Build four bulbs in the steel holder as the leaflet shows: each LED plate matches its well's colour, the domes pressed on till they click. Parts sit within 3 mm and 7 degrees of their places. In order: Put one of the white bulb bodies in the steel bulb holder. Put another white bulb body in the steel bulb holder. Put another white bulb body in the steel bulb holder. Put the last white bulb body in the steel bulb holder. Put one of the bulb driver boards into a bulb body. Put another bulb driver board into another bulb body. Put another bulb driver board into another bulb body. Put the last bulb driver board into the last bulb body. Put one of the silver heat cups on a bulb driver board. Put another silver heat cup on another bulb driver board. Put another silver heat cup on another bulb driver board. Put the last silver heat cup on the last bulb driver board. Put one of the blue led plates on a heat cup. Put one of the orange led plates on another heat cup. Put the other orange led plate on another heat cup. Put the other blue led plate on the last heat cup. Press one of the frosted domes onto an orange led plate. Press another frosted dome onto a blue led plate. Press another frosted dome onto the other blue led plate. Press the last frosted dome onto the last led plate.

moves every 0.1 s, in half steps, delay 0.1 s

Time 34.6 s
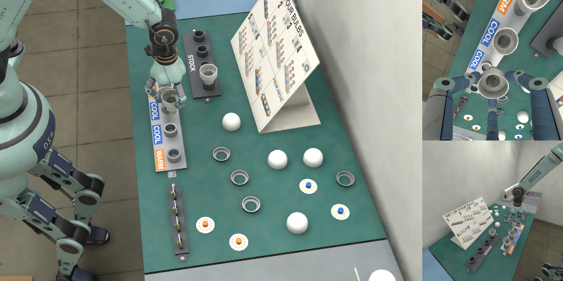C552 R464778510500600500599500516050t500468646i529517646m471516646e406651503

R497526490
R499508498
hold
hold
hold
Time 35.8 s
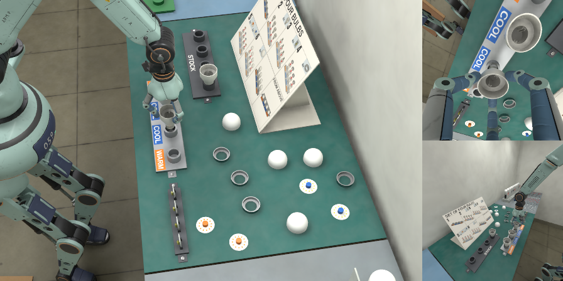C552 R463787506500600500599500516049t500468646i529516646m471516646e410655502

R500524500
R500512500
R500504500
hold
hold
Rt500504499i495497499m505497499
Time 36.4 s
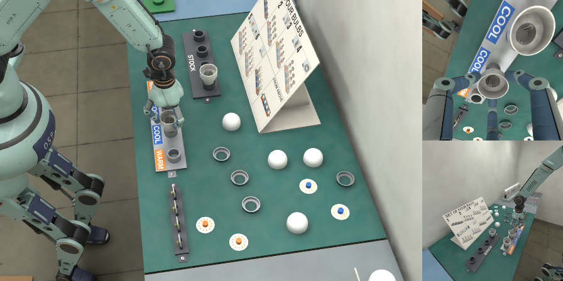C552 R463792506500600500599500516050t500467646i529517647m471516646e414658502

Rt500501500i499500500m501500500
Rt500498500i502501500m498501500
Rt500496500i504502500m496502500
Rt500494500i505503500m495503500
Rt500494500
Rt500497500
Ri501501500
R500488500
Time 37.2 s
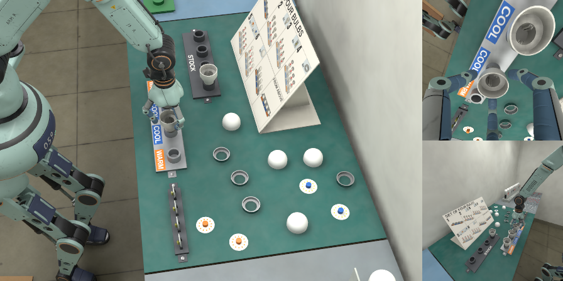C552 R463792506500600500599500516063t500460647i535520647m466519646e414658502

R500466500
R507450512
R520446535
R535456556
R546470575
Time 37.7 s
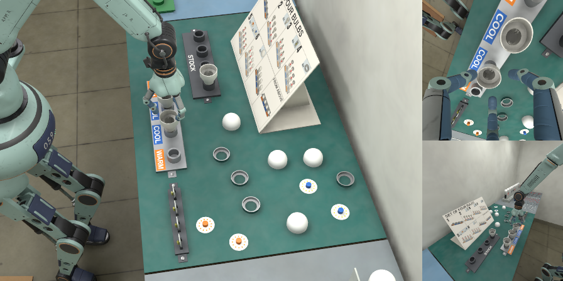C552 R465782509500600500599500516063t500460647i535520647m466520646e409654504

R552484585
R554492589
R554500589
R554504589
R553512590
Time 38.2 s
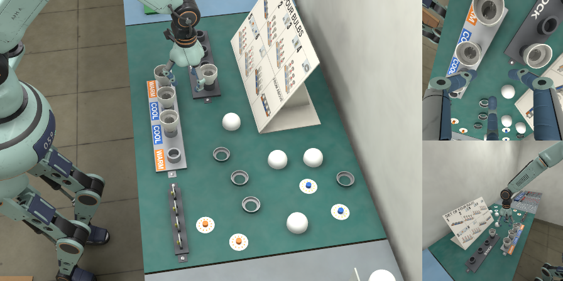C552 R478777532500600500599500516063t500460647i535520647m466520646e414660514

R552520588499502498500
R544526571
R526530545502500499500
R513526522
hold
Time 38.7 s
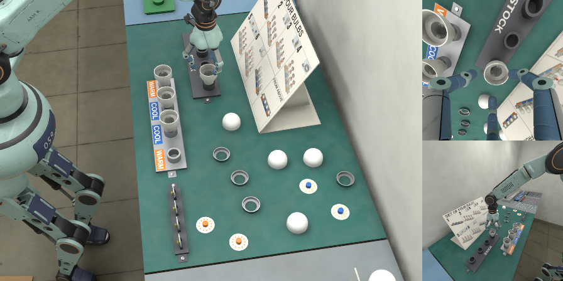C552 R490783553499600499599501515063t500460647i535520647m466520646e423673525

hold
R500500500
hold
hold
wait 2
R499510498
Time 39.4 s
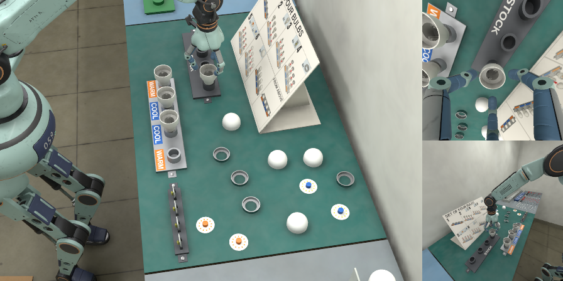C552 R491785554500600500599500515063t500460647i535520647m466520646e424674526

R499522498
R500532500
R500532500
R500520500
R500508500
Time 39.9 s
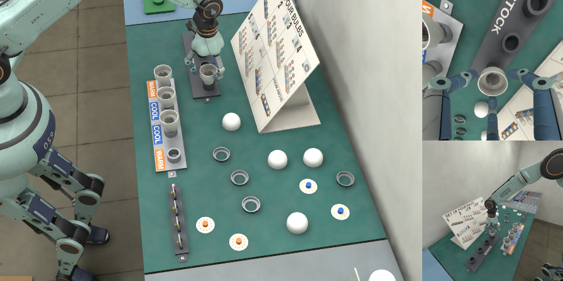C552 R491791553500600500599500515063t500460647i535520647m466520646e426677526

hold
hold
Rt500506500i495497500m505497500
Rt500512500i490494500m510494500
Rt500505500i495497500m504498500
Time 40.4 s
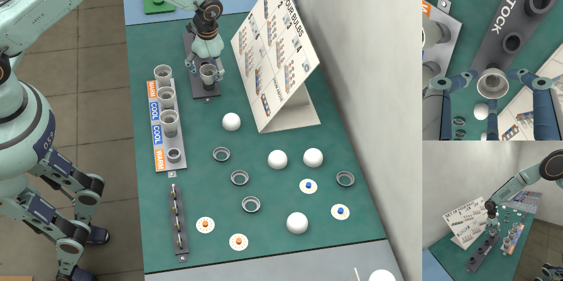C552 R491792553500600500599500515058t500463647i533519647m468519646e426678526

Rt500504499i494497499m505497499
Rt500506497i491495496m508495497
Rt500509497i489493496m511494496
R500494500
R500472500m510495497
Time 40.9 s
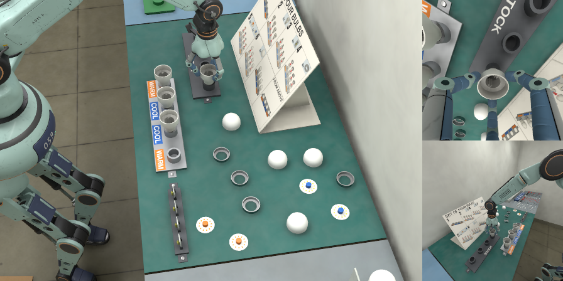C552 R491792553500600500599500515050t500468646i529517646m471516646e426678526

R499446498i490494497
R497420490
R491406477
R481418448500498500500
R471438419
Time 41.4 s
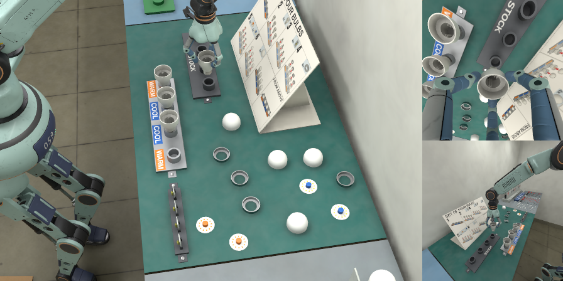C552 R489773550500600500599500515050t500468646i529517646m471516646e420668523

R468460403500500500500
R464476396
R462492395
R463502397
R464510396
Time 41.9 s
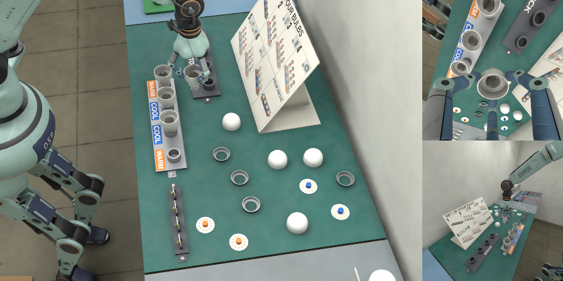C552 R480765522501600501599499516050t500468646i529517646m471516646e409655509

R464516396
R464524398
R463534401
R466546406
R472552417
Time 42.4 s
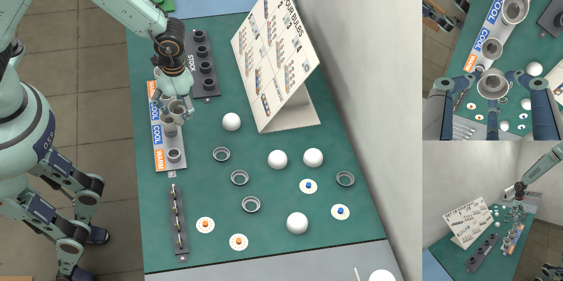C552 R470772494501600501599499516049t500468646i529517646m471516646e405651498

R480554442
R489548469
R496526489
hold
R498500501
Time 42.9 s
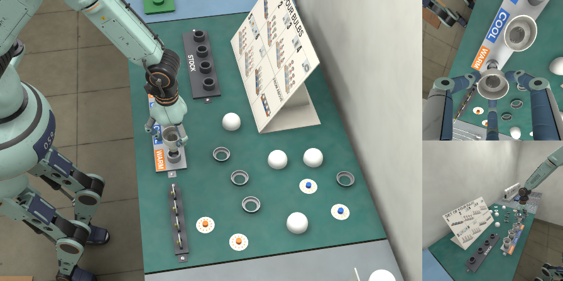C552 R467783482501600500599499516049t500468646i529517646m471516646e410655492

hold
R500500500
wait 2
R500508500
R499518498
R499528498
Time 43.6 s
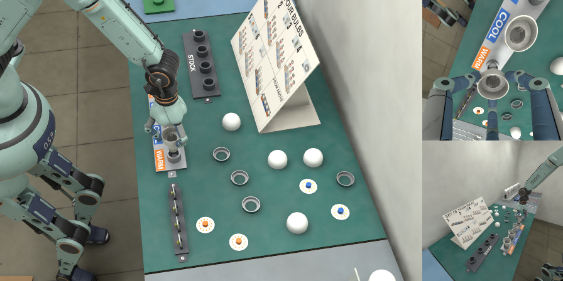C552 R467784482501600500599499516049t500468646i529517646m471516646e410656492

R500534500
R500530500
R500524500
R500512500
R500504500
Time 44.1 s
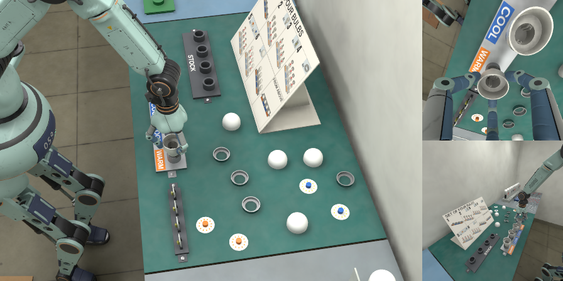C552 R466792482501600500599499516049t500468646i529517646m471516646e415660491

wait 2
Rt500504499i495496499m505497499
Rt500501500i499500500m501500500
Rt500498500i502501500m498501500
Rt500496500i503502500m496502500
Rt500495500i504502500m496502500
hold
Rt500497500
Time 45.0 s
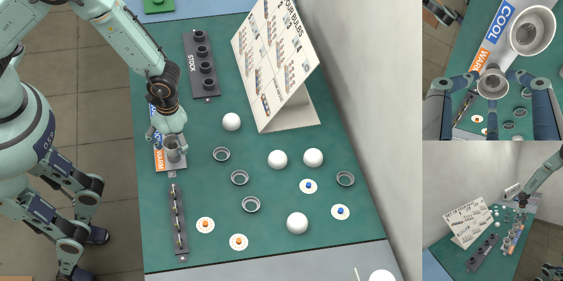C552 R466792482501600500599499516057t500464646i532518646m468518646e415660491

Rm499501500
R500492500i501501500
R500480500m499501500
R500472500
R500472500
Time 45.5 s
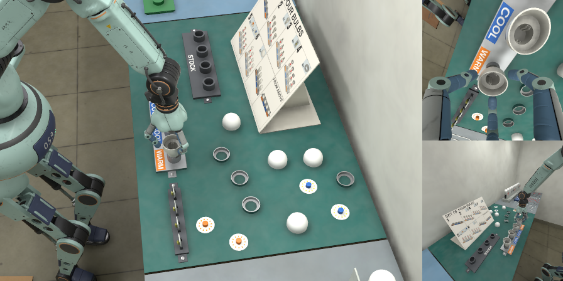C552 R466789482501600500599499516062t500461646i534520646m466519646e414659491

R500480500
R500492500
R500498500t500499500
hold
hold
R502492480t500511500i490494500m509495500
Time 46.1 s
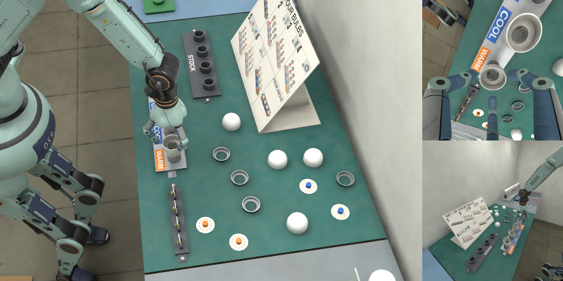C552 R466786482501600500599499516063t500460646i534520646m466520646e411656492

R505486458
R509486432t500511500i490494500m509495500
R510490413501500502500t500511500i490494500m509495500
R511494403t500511500i490494500m509495500
R511496401t500511500i490494500m509495500
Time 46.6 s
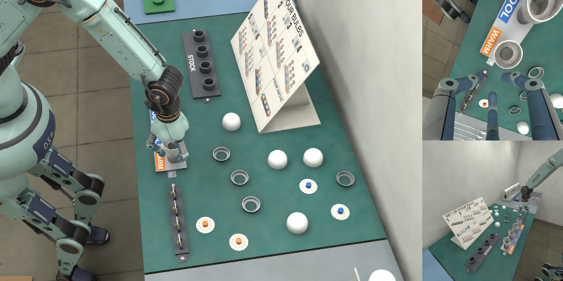C552 R468783466500600501599500516035t500475646i522513647m477513646e411657486

R511500403t500504500i495497499m508495500
R511502403t500504500i496498499m503498500
R511506401t500501500i499500500m501499500
R512510402t500504498i495497498m503498498
R512514402t500501500i499499500m502499500
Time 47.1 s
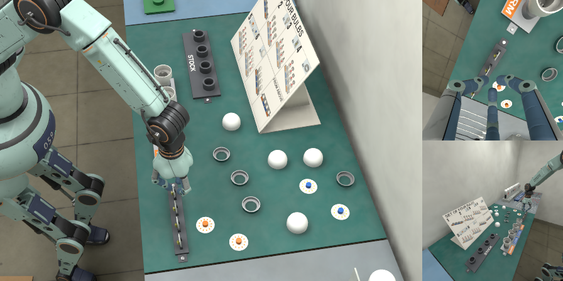C552 R472783438500600501599500516017t500484646i514508646m485509646e414664473

R510520406t500504499i495497498m505497498
R510532411t500507497i491495495m510495495
R509540421t500499501i501501501m499501501
R506542448
R504538475m495503504
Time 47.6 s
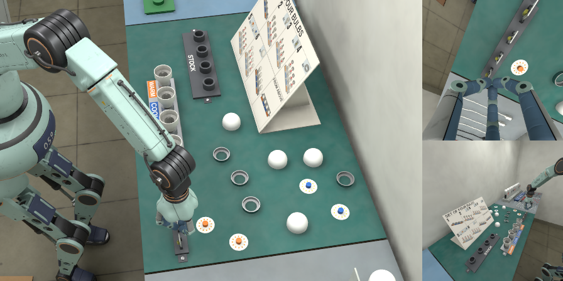C552 R474791414500600501599500516006t500488645i509505644m490506644e418678459

R502522492
hold
Ri501500500
hold
hold
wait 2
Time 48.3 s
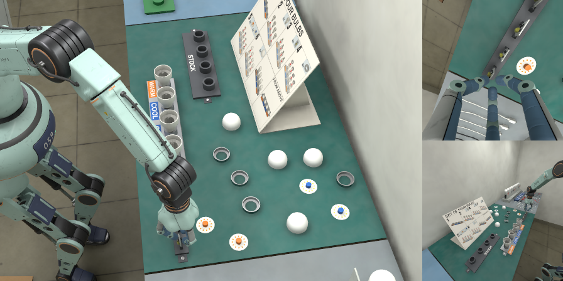C552 R475795412500600500599500516015t500485647i513507646m487508647e419682456

R497506499
R496512500
R496520500
R498526501
R500520500
hold
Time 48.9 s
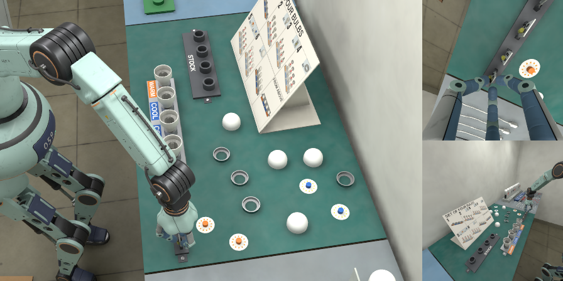C552 R474799412500600500599500516015t500485647i513507646m487508647e420684455

hold
hold
hold
hold
Rt500505500i496498501m505497500
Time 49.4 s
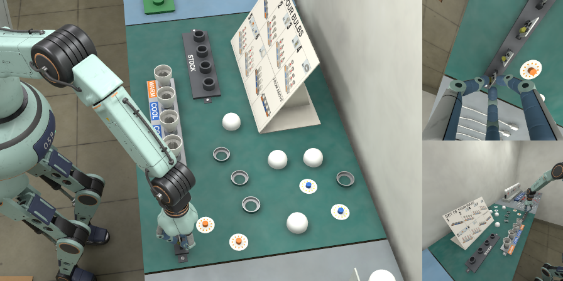C552 R474800412500600500599500516015t500485647i513507646m487508647e420685455

hold
Rt500505500i496498500m505497500
Rt500502499i498498498m503498498
Rt500505497i495496496m507496496
Rt500506496i494495496m508495495
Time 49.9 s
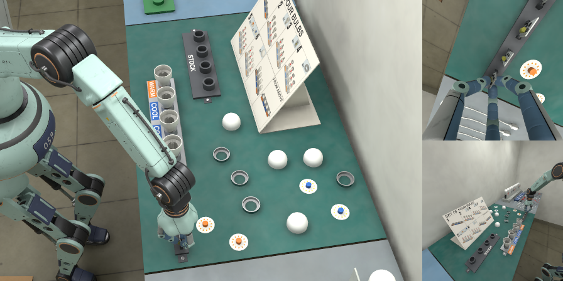C552 R474800412500600500599500516008t500487648i510506647m490506648e420685455

Rt500507497i493496497m507495496
Rt500508497i493495497
Rt500508496i493495496m506495496
Rt500505498i497497498m503496498
hold
R500490500
R500472500t500506497i497496497
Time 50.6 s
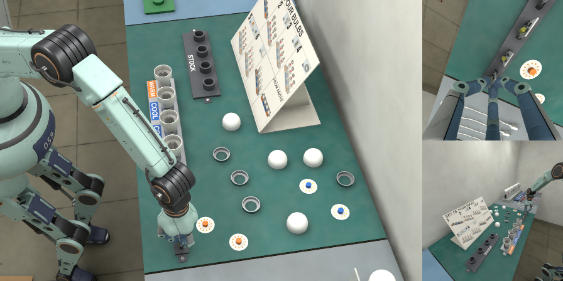C552 R474800412500600500599500516003t500489647i507505646m493505646e420685455

R500454512499500503500
R499438533
R497434558499500503500i496497498m504496497
R493436578500502504500
R491442591500502504500
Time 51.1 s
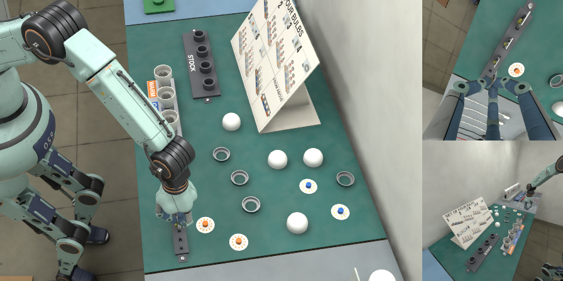C552 R473785422498600499599502516002t500489646i507505645m494505646e417674462

R491450596500500504500i495496497m505496497
R493456599500500504500t500507497i494495496m506495496
R491460600500500504500t500508496m507495495
R491466600500500504500i493495496
R492472602500500504500m507495496
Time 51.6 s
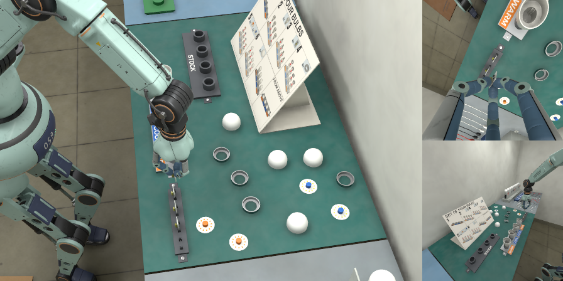C552 R471772449495600499599505515002t500489646i507505645m494505645e411660478

R492482605
R490494606500500504500t500506497i495496497m505495497
R491518596t500507497i494495496m506495496
R494548580502500503500t500506497i495496497
R496564553502500503500t500507497i494495496
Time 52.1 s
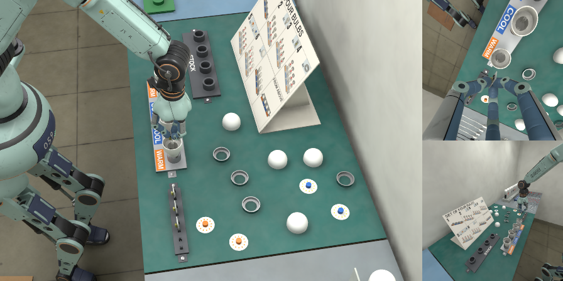C552 R468772477492600498599509515002t500489646i507505645m494505645e407654490

R498560524t500506497i495496497
R499542505i496496497m504496497
R499518498t500505498i496497498
R499504498
hold
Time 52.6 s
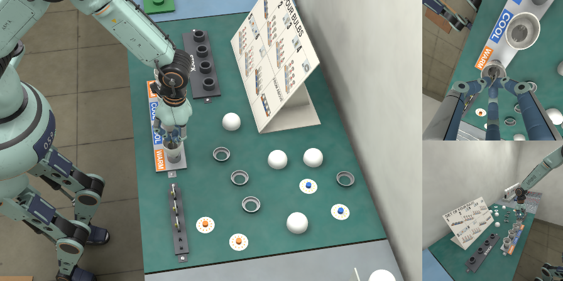C552 R467783482490600498598510515002t500489647i507505645m494505645e414659492

hold
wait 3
R500500500502498503500
R498502501506496506500
R500512500
R500520500
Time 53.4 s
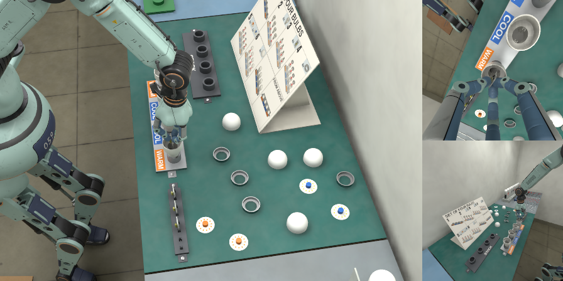C552 R467784482488599500598512517002t500489647i507505645m494505645e415659492

R500518500
R500512500
R499508498
hold
hold
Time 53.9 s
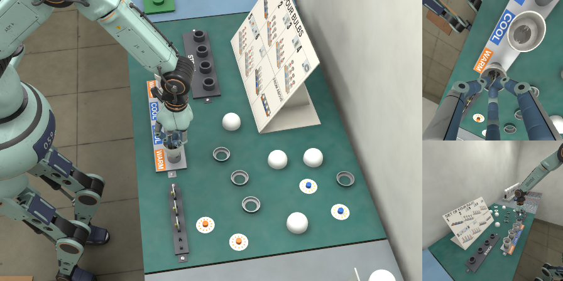C552 R467788482488599501598512517002t500489647i507505645m494505645e417662491

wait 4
Rt500503499i498498499m502498499
Rt500501500i499500500m501500500
Rt500498500i502501500m498501500
Rt500496500i504502500m496502500
hold
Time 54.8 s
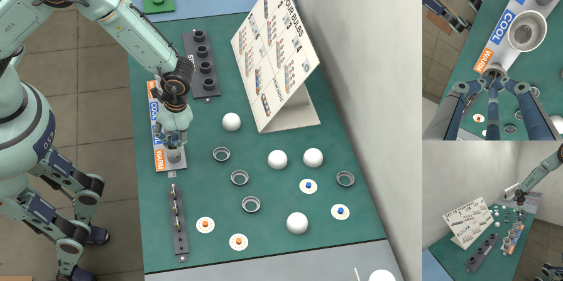C552 R467788482488599501598512517004t500488647i507506646m493506646e417662491

hold
Ri502501500m497501500
Ri502501501m497501501
R500488500i502500501
R500464500i502500501
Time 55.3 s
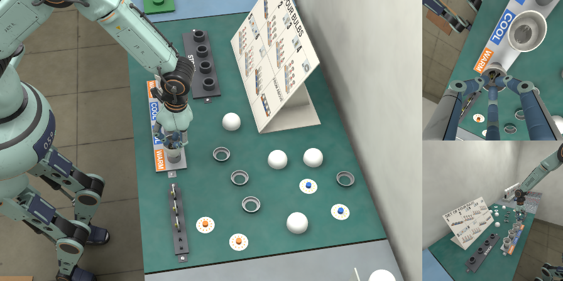C552 R467788482488599501598512517012t500484647i511508646m489507646e417662491

R503454485t500500499
R503458454500500496500m499500500
R507476424499500494500
R508496403499502494500
R508512395500502496500
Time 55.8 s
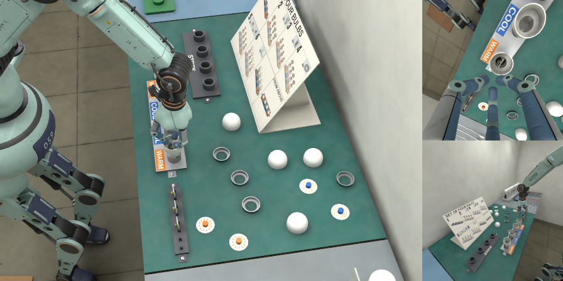C552 R468778472491600501598509517014t500484646i513508647m487508647e412657488

R508518395499500494500
R508524395499500494500
R508528398499500494500
R509536400498500492500
R509542404498502492500
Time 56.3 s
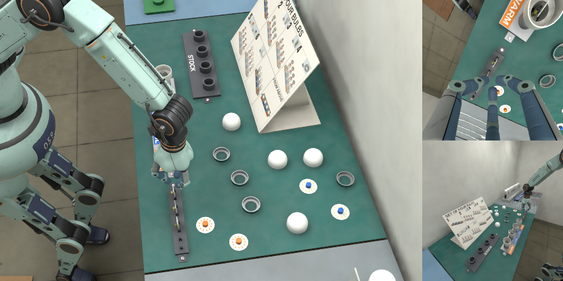C552 R471784443496600501599504516015t500484646i513508647m487508647e415665474

R506546420
R504544447
R501532474
R500514493
R500502500499500498500
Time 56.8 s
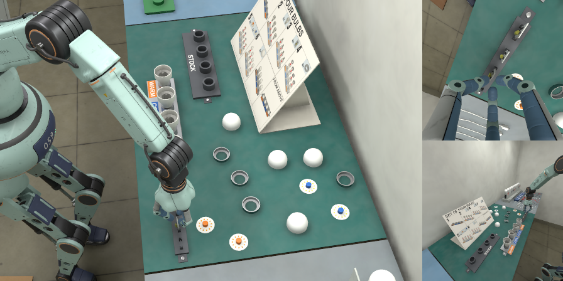C552 R472795425499600501599501515015t500484646i513508647m487508647e419676463

hold
hold
hold
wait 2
R502504499
R502512499
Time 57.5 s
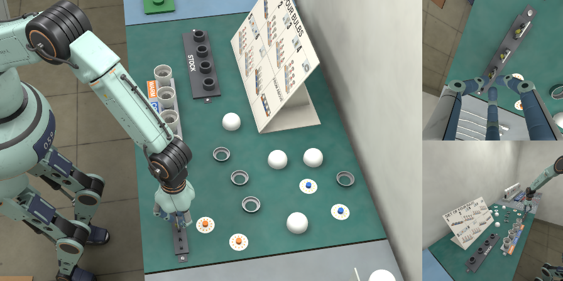C552 R472795425500600500599500515015t500484646i513508647m487508647e419676463

R502522499
R500528500
R500520500
hold
hold
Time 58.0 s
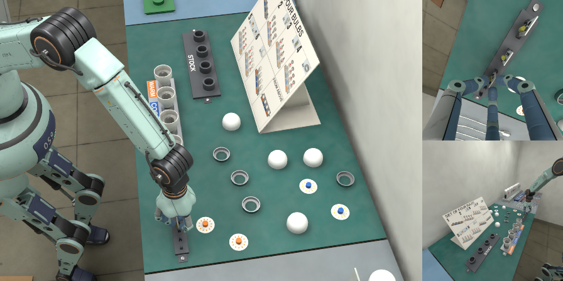C552 R473800425500600500599500515015t500484646i513508647m487508647e420679461

Rt500504500i496497500m504497500
hold
Rt500504500i495497500m504497500
Rt500505500i495497500m505497500
Rt500499500i499500500m503499500
Rt500503498i496497497m504498497
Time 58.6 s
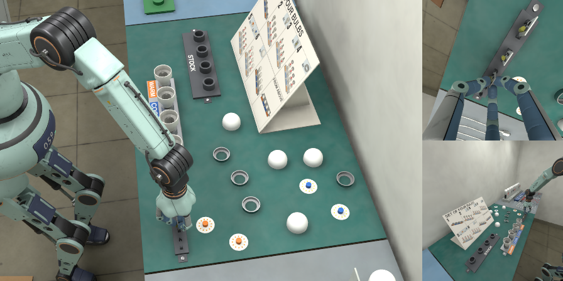C552 R473800425500600500599500515006t500488647i509505648m491505647e420679462

Rt500507496i492495494m507495494
Rt500509495i492494494m507494494
Rt500508497i492495495m507495496
Rt500507497
hold
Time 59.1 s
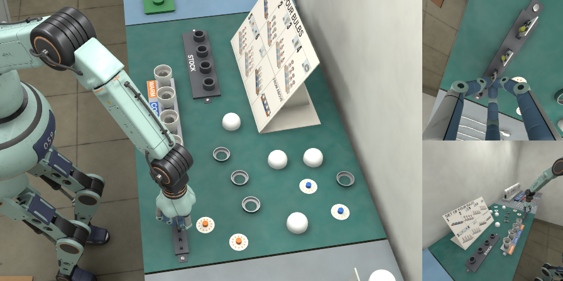C552 R473800425500600500599500515002t500489646i506504645m493504645e420679462

hold
R500482500
R500462500
R500440507
R498428520499500503500
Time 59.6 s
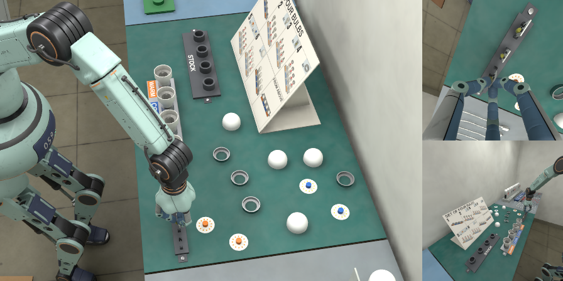C552 R472792425500600500599500515002t500489646i506504645m494504645e418674463

R496424541
R495426563499498503500
R493436576499500503500
R492444586500500504500
R492454593
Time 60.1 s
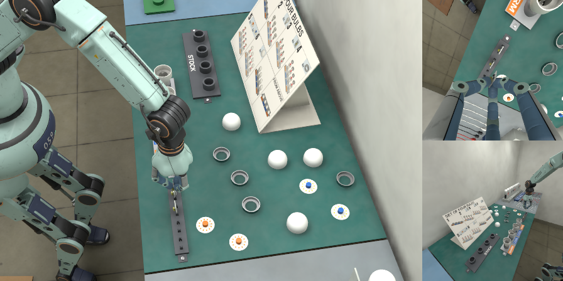C552 R471775440498600499599502516002t500489646i506504645m494504645e412662473

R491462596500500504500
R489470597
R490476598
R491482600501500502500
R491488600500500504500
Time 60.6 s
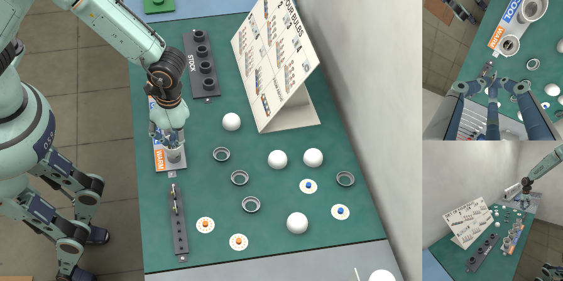C552 R468766467496600498599505516002t500489646i506504645m494504645e405652487

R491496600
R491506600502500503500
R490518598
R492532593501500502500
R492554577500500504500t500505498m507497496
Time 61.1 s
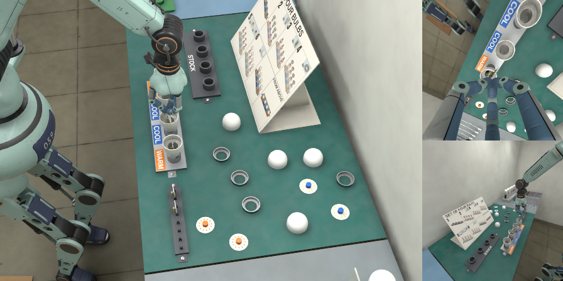C552 R465768495493600498598508516000t500491645i506503645m494503645e403649497

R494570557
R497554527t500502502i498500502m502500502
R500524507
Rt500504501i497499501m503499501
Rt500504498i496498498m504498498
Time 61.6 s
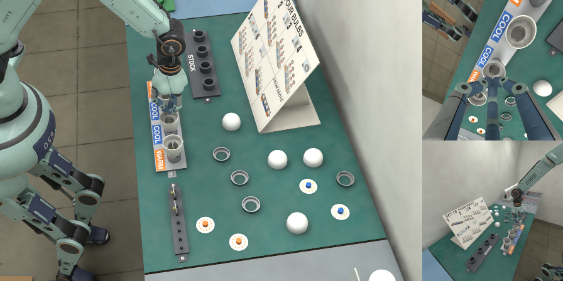C552 R464780505491600498598509516000t500491648i507504648m493504648e410655502

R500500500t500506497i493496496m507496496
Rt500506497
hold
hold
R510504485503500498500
